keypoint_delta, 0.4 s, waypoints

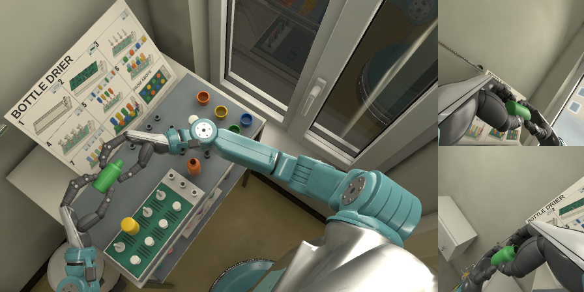R -228 802 250, -59 0 -81, -79 -24 57, 35, tips 15 22 125, 22 72 126, 4 71 125. L -254 800 214, 58 0 82, 79 26 -56, 30, tips 15 -23 124, 21 -67 125, 4 -69 125. Base. Camera 1035, 1 93 36, 100 -1 0

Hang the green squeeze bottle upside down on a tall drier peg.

R514483519510519494490511506t500493500i500505500m500506500 L489495483490511505516517490t500496499i500503499m500502500
